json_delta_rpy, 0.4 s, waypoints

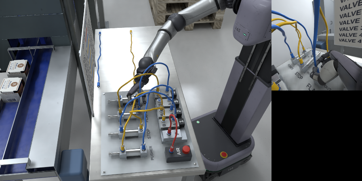R 647 54 76, 5 85 -53, 100 -6 0, 0, tips 14 29 91, 16 45 93, 6 38 53, -8 36 48. Base. Camera 939 657 893, -29 -62 -73, -91 42 -1

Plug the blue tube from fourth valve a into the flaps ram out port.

{"arm": {"position": {"x": -0.3, "y": 0.0, "z": -0.9}, "rotation": {"roll": -0.1, "pitch": -0.1, "yaw": 0.0}, "grip": 0.08, "thumb": {"thumb_x": 0.0, "thumb_y": -6.0, "thumb_z": 0.0}, "index": {"index_x": -1.4, "index_y": 8.6, "index_z": -1.0}, "middle": {"middle_x": 0.0, "middle_y": -1.6, "middle_z": 7.2}, "ring": {"ring_x": 0.0, "ring_y": -1.1, "ring_z": 4.7}}}
